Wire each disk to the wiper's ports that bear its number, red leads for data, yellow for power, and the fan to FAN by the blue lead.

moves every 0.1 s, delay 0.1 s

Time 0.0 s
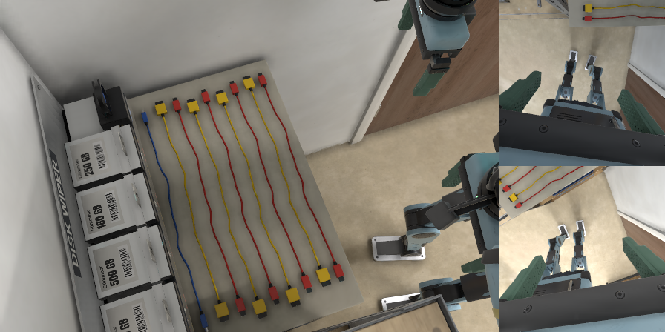C569 R563660355499600500491500600110e583615430 L573665290500600500491500600110e577624215

hold
B500500504
B500499513
B501498526
B501498538
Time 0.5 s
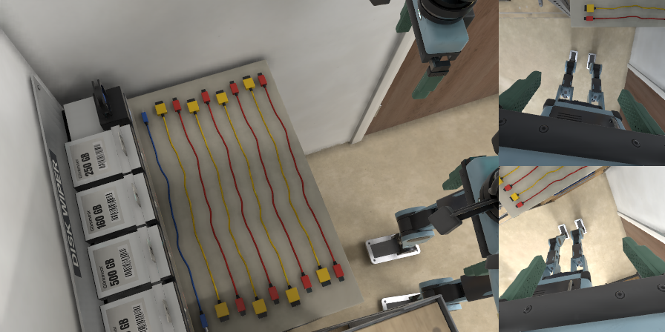C569 R562660353499600500489500599110e581615429 L574665288500600500488500599110e579623214

B501498549
B501497559
B502496566
B502496571
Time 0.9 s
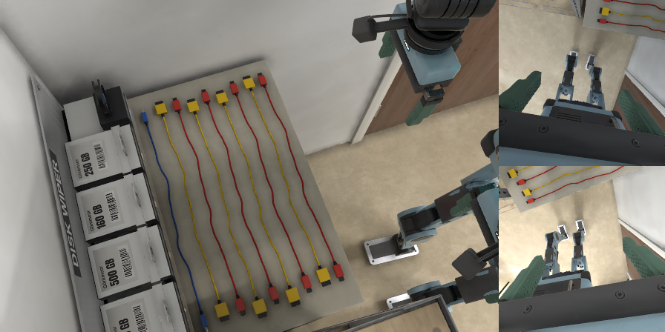C569 R556660341499600500473500596110e564615419 L578665278500600500472500596110e594624207

B502496574
B501496574
B501496572
B502497568
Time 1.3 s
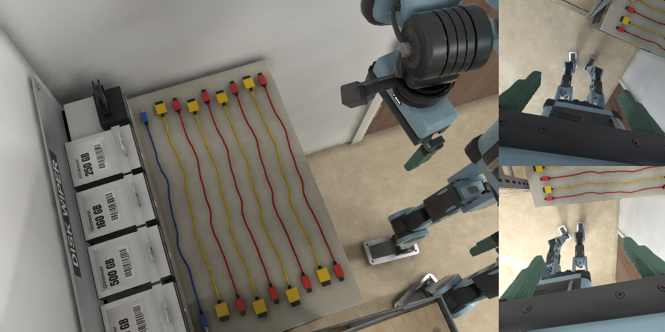C569 R551660322499600500452500588110e542615401 L586665266500600500451500587110e618624200

B502497561
B501497552
B501498543
B501499531
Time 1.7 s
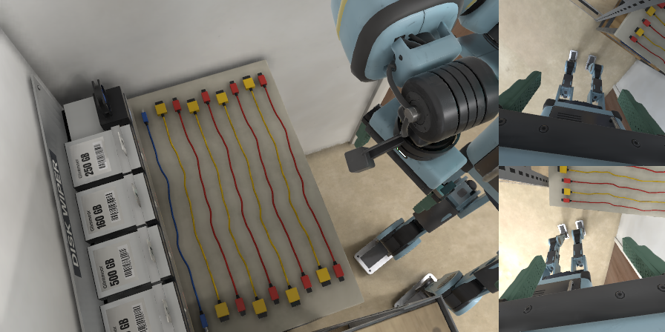C569 R550660306499600500437500578110e526615381 L595665258500600500436500577110e639624198

B500499518
hold
hold
hold
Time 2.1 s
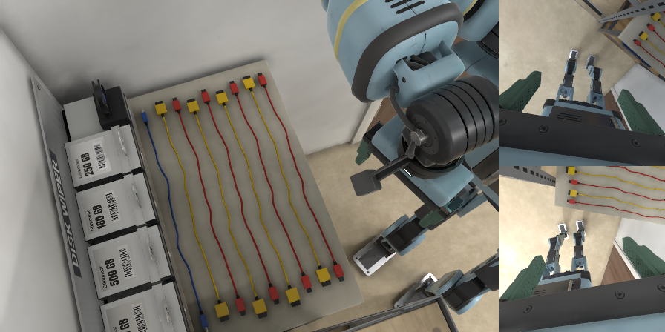C569 R551660302499600500433500575110e522615374 L598665256500600500433500574110e646624198

hold
hold
R494505500499498503500 L506500493
R485512501498496506500 L513500485
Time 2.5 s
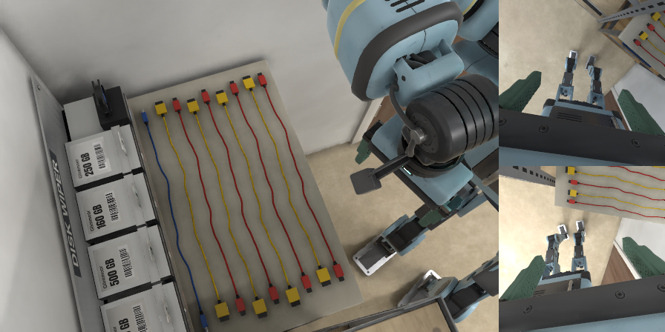C569 R550660302499600500433499574110e522615374 L598665255500600500433500574110e646624198

R473521501497494511500 L523500473
R462528501496493517500 L531500463
R455532499496493520500 L535500459
R450534498496494522500 L534500461
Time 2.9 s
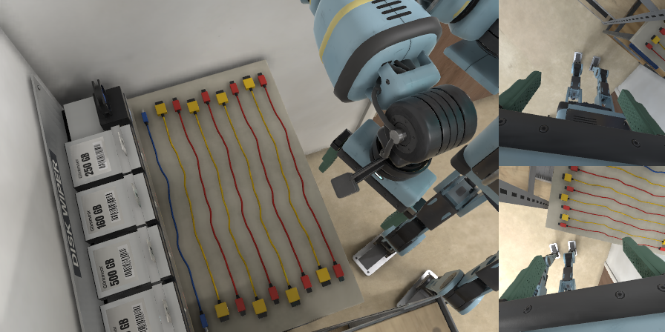C569 R537670303479598494428489568110e521620378 L609665243499600500433500574110e660627192

R447535497498496522500e496517506 L526500470
R447535497499498522500e496515500 L516499481
R448534497500500523500e495516495 L507499491
R449533498501501523500e495518491
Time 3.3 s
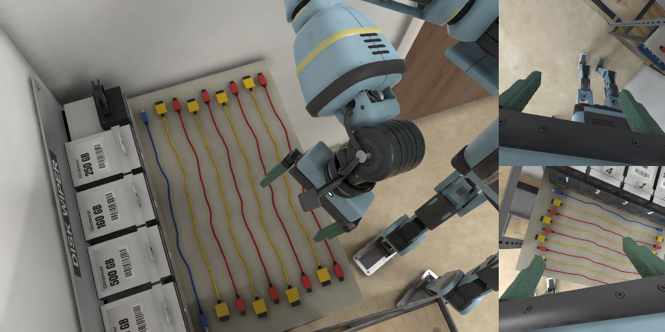C569 R514686301450586489431468565110e519628380 L620665231500600500433500574110e678631188

R452532499502501522500e495517489 L499500500500500500500
R458530500502500519500e495517488
R470522500501500515500 L500501500
R481513500501500510500
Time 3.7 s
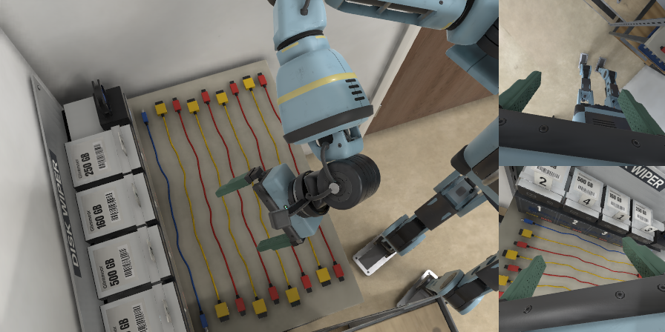C569 R494699300426567492445447565110e517636376 L619665231500600500433500574110e679631188

R491505500500500505500
R498502500500500502500
hold
hold
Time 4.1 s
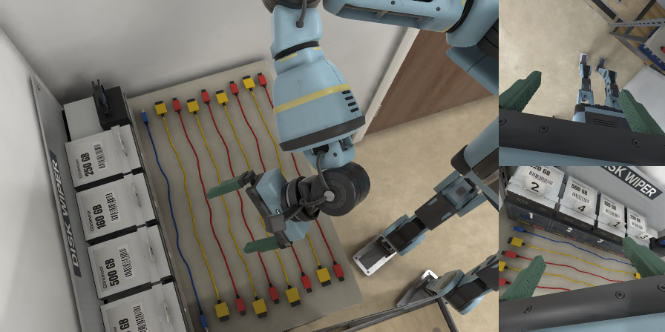C569 R491701300422562492449443565110e516638374 L620665231500600500433500574110e679631188

hold
R500500499e500511504
Re500522508
Re500526510
Re501526509
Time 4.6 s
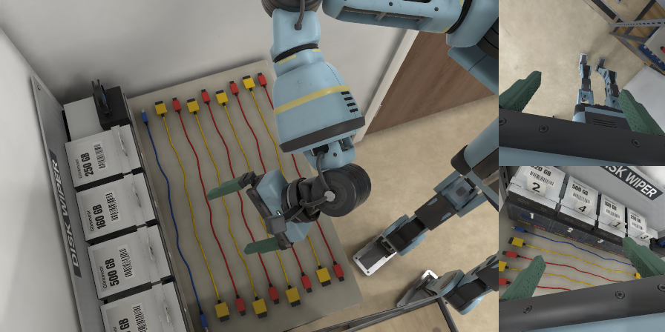C569 R491701300422562492449444565110e516643376 L620665231500600500433500574110e679631188

Re501526508
Re502525507
R500501500e503525505
Re504524505
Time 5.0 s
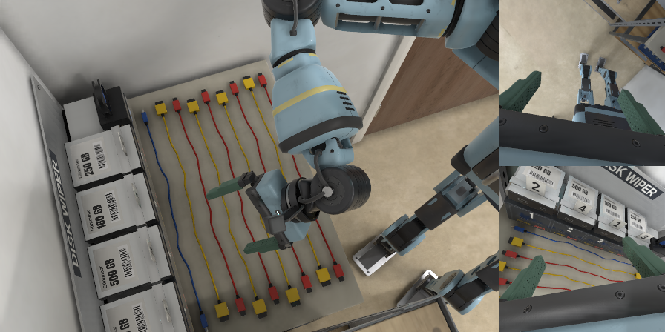C569 R491702300422562492449444565110e517655379 L620665231500600500433500574110e679631188

Re505524504
Re505525503
Re506525502
Re507526501
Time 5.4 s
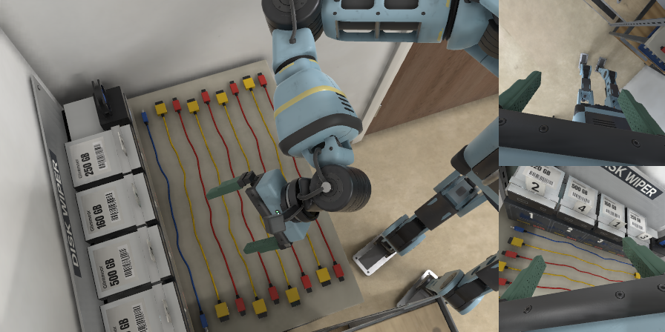C569 R491701300422562492449444565110e519665380 L619665231500600500433500574110e679631188

R500499499e508525500
R500499499e509526499
R500500500500500501500e509526498
R500500500e510527497
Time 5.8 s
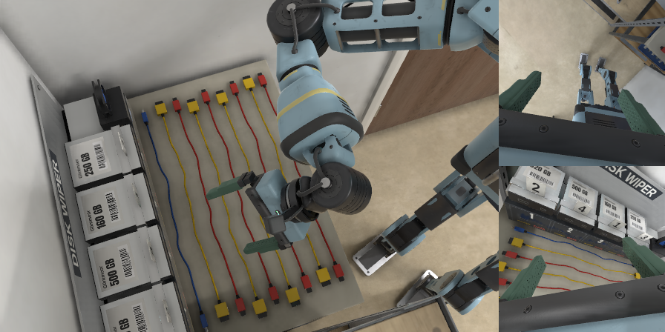C569 R491701300422562492448444565110e522676380 L620665231500600500433500574110e679631188

Re512528496
R500499499e514528494
Re515528492
R500500499e517528491
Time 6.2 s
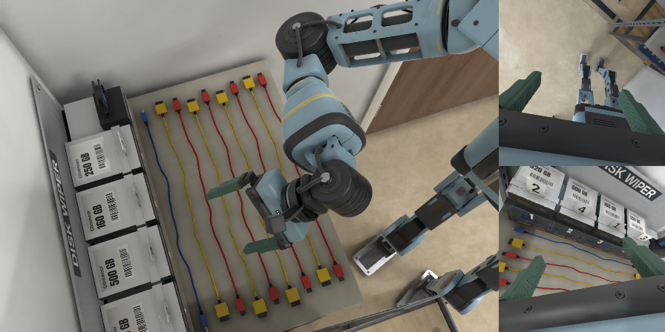C569 R491701300422562492449444565110e527688379 L620665231500600500433500574110e679631188

Re518528490
R500499500e519528488
Re521528486
R500499499500500501500e523527484
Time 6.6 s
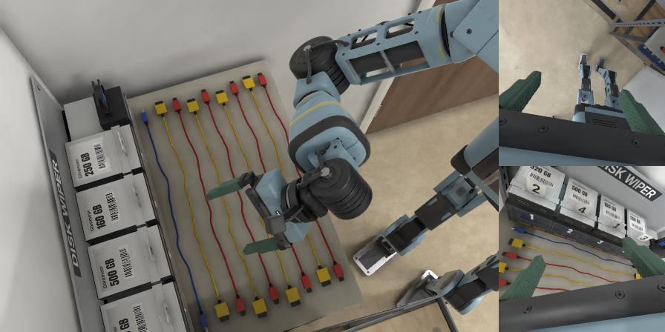C569 R491701300422562492448444565110e535701374 L619665231500600500433500574110e679631188

Re524525482
Re525524480
R500500500e526522478
R500499500e526519478
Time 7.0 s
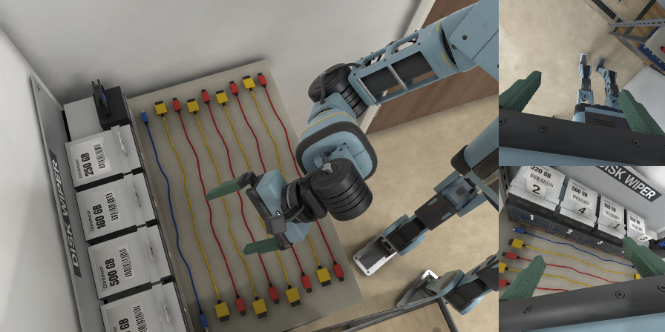C569 R491701300422562492448444565110e546712367 L620665231500600500433500574110e679631188

Re518512484
hold
hold
hold
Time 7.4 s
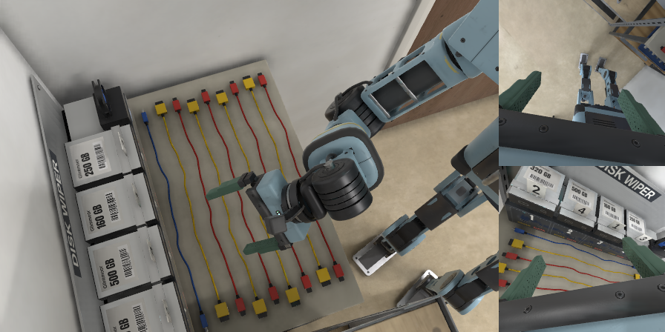C569 R491701300422562492449444565110e553718360 L620665231500600500433500574110e679631188

R499501509496502496500
R497502521491505492500
R494505537485508488500
R493508551481509484500
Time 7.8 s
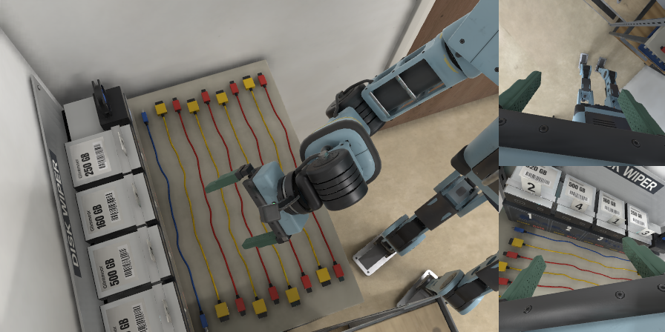C569 R490702304426566490448451570110e554718362 L620665231500600500433500574110e679631188

R494511559480510484500
R495512562482510487500
R496513561486509490500
R497512556489507493500e518506517
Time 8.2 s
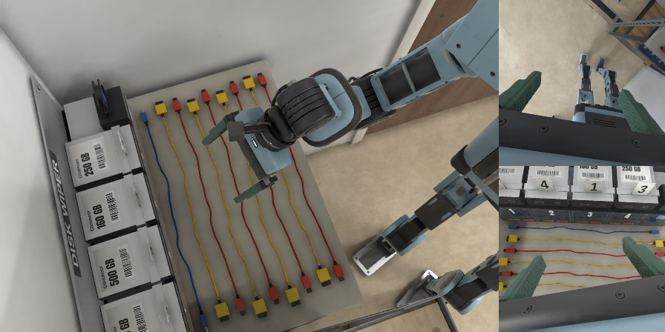C569 R487706329440577479452486586110e562722371 L619665231500600500433500574110e679631188

R497509543493505496500e514504511
R498506528496503498500e508502508
R499503513
R500501503500501500500
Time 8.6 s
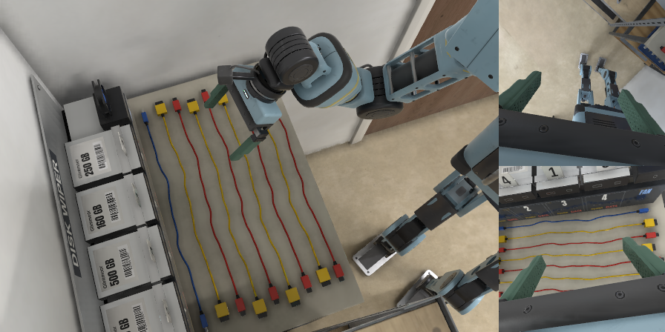C569 R486710348444579473457501591110e568724376 L620665231500600500433500574110e679631188

hold
hold
R496503503500505500460
R491507507500510500460
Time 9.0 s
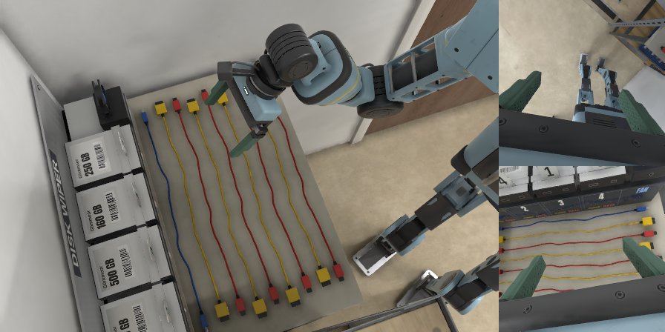C569 R486711349444579474458501591110e568724377 L620665231500600500433500574110e679631188

R485513511500518499460
R479518516500525499460
R476521519500530500460
R476523520500532500472
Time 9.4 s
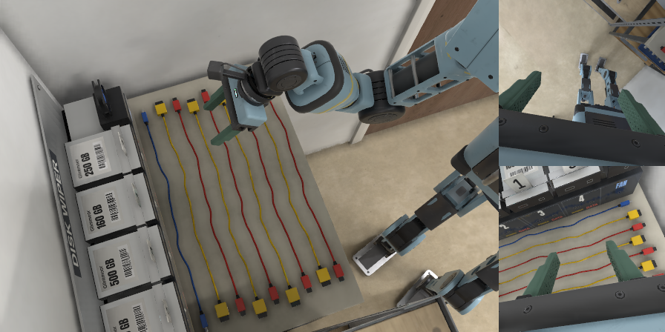C569 R480716353440579489483501599060e568725373 L620665231500600500433500574110e679631188

R476523520500532500500
R477522520500532499500
R477522521500533499500
R477522521500533500500
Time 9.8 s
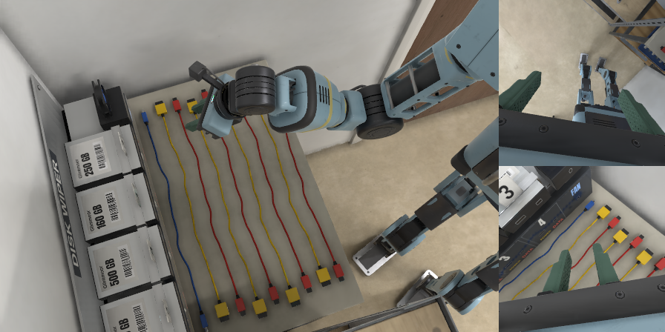C569 R469726362443580518531501595032e565724364 L620665231500600500433500574110e679631188

R478522520500533500500
R479520519500533500500
R479517519500532500500
R479515519499531500500
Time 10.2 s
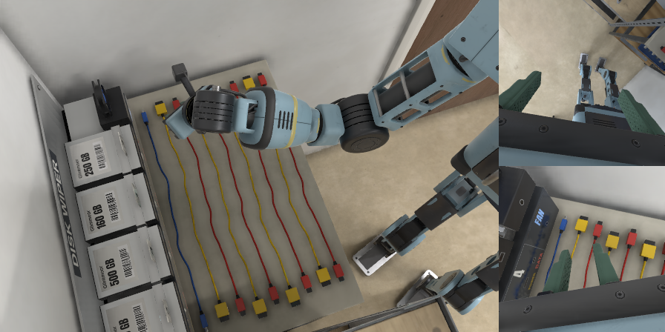C569 R459736370460581542573501568032e554717355 L620665231500600500433500574110e679631188

R480517518499526500500
R482521515500519499500
R487520511500511500500
R491516507
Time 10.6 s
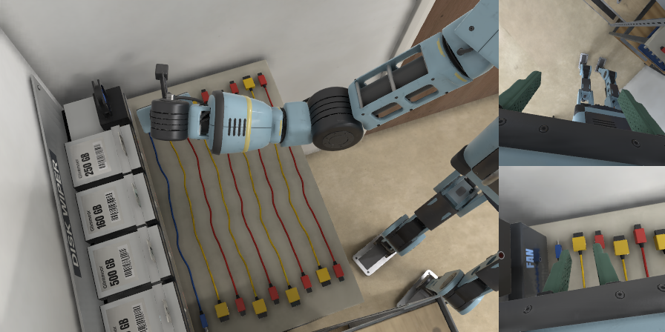C569 R451744377480581554594499535032e539704352 L619665231500600500433500574110e679631188

R496509503499501500500
hold
hold
hold
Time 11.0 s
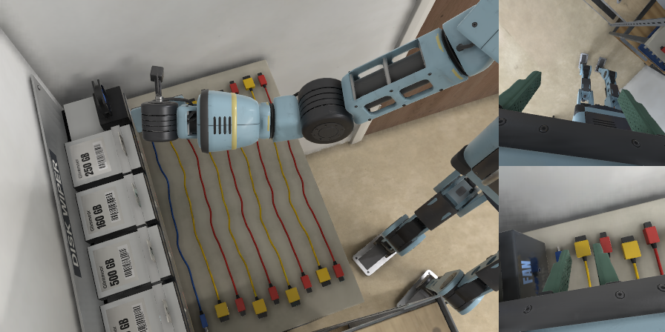C569 R448748379482582555595500531032e535701353 L620665231500600500433500574110e679631188

R499503501
R499507503
R498510505
R498513506
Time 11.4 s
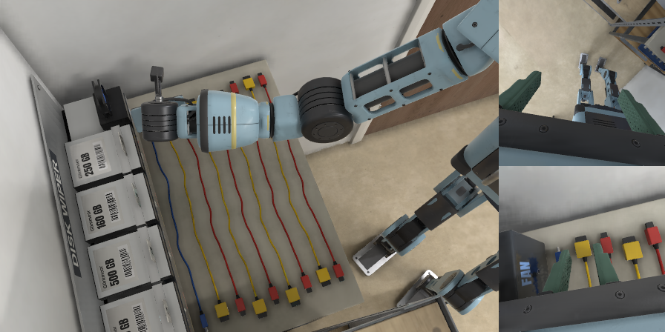C569 R448750380482582555595500531032e535700354 L620665231500600500433500574110e679631188

R498513506
R499511504
R500508502
R500505501
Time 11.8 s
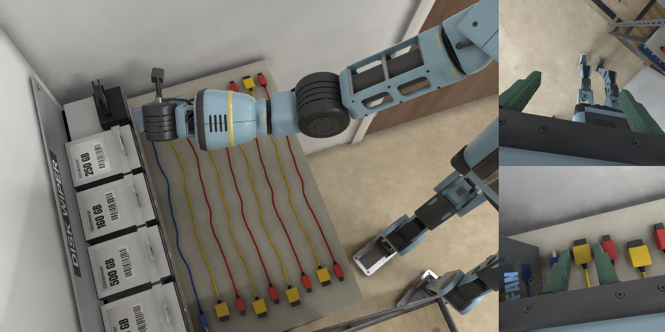C569 R447755382482582555595500531032e533699356 L619665231500600500433500574110e679631188

hold
hold
R500501500
hold
R500501500500499500468
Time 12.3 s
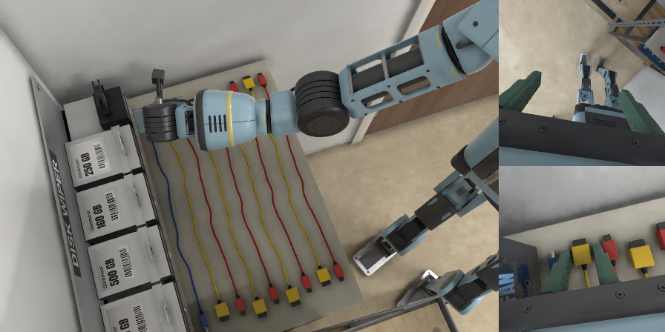C569 R447756382482582555595500531032e533699356 L620665231500600500433500574110e679631188

hold
R500501500500500500500
hold
R500500500
R500496500
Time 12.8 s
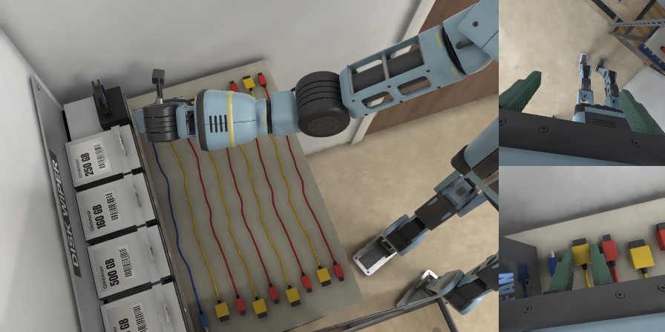C569 R447756382482582555595500532023e534699356 L620665231500600500433500574110e679631188

R500490499500499500500
R500480497500493500500
R500473495500486500500
R500471493500478500500
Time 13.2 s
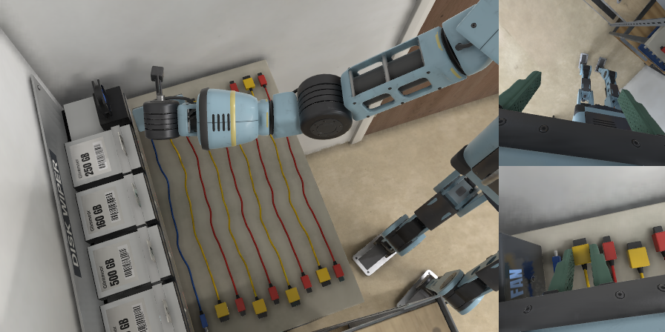C569 R447752381479582553593500536023e536702355 L619665231500600500433500574110e679631188

R500471490501472500500
R500471488501469500500
R500471487501468499500e515514516
R500472487500467499500
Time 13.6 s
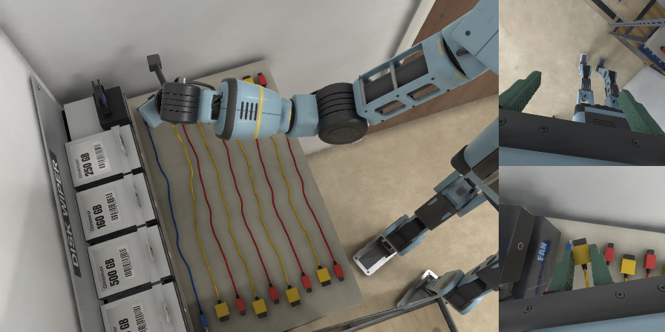C569 R447739377459582541572500570023e545711358 L620665231500600500433500574110e679631188

R501474487500466499500
R502478487500466500500
R502485486500467500500
R503493486500467499500
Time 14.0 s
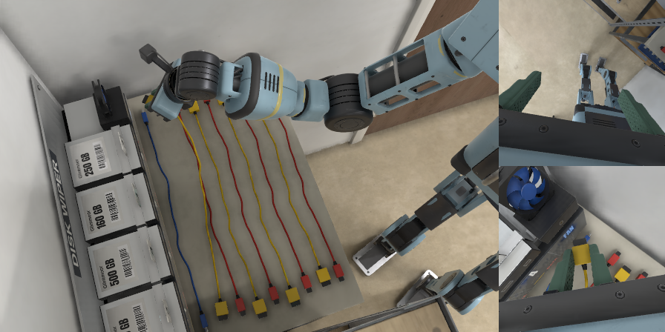C569 R448727372444581516528500596023e549715366 L620665231500600500433500574110e679631188

R504498485500468499500
R507501480500471500500
R510505474500477500500
R513515469500486499500
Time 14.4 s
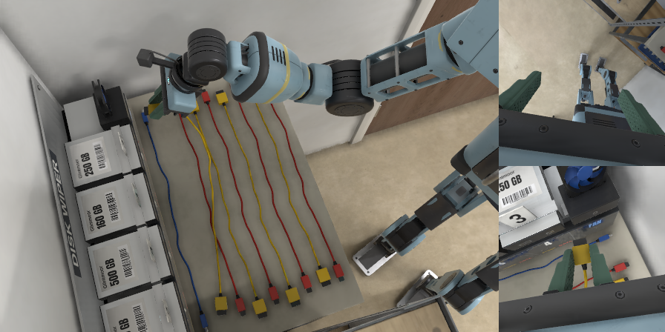C569 R450725365443581489481500598023e551715374 L619665231500600500433500574110e679631188

R514527466500493499500
R512538470500497500500
R508544475
R499538481
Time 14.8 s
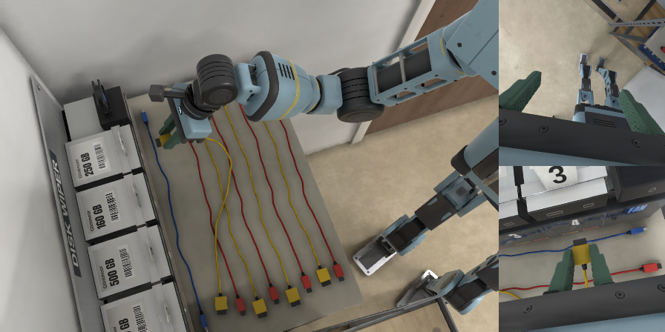C569 R456736351446582481467500594023e557720371 L620665231500600500433500574110e679631188

R492526486
R490514492
R492507496
R495501499
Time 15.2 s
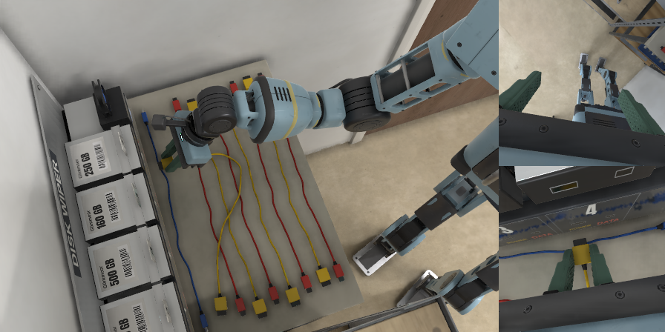C569 R454749344446582481467500594023e558721368 L619665231500600500433500574110e679631188

hold
hold
R500500500
hold
R497499500499500501500
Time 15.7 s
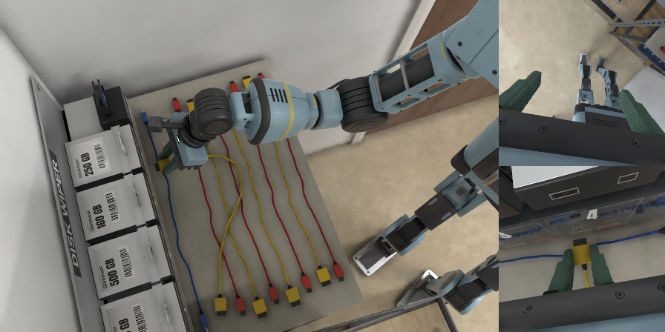C569 R453749344446582481467500594023e557720367 L619665231500600500433500574110e679631188

R495497500498500501500
R494497500
R494499499
R494501498
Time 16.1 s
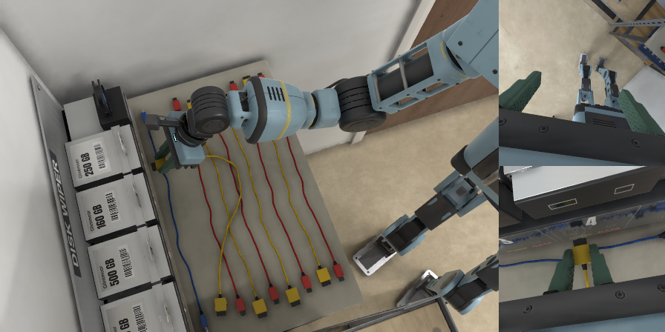C569 R451748344445581480467501594023e556719367 L620665231500600500433500574110e679631188

R493502499
R492501498
R491501497
R490501497
